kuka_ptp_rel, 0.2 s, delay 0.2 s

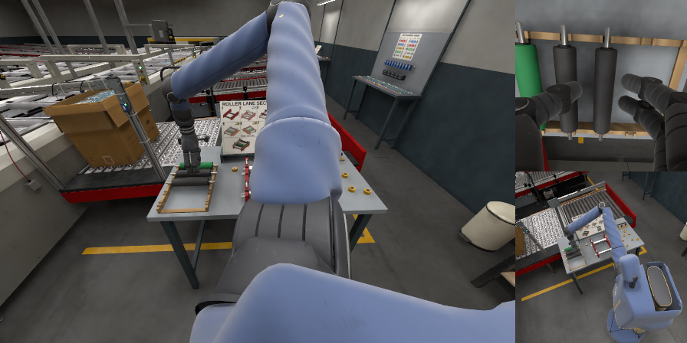R joints -15 119 -7 106 -60 20 5, 566 -719 127, -1 0 -100, -31 95 1, 46, tips 0 -35 176, 15 33 178, -15 34 178. Torso joints 673. Base. Head -74 37. Camera 79 -93 653, 22 -77 -60, -96 -28 0

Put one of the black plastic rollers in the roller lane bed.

PTP_REL {A1 -0.07, A2 0.01, A3 0.00, A4 0.08, A5 0.11, A6 -0.07, A7 0.11}
GRIP(46.7)
SET_base({forward 0.0, left 0.0, turn_left -0.05})
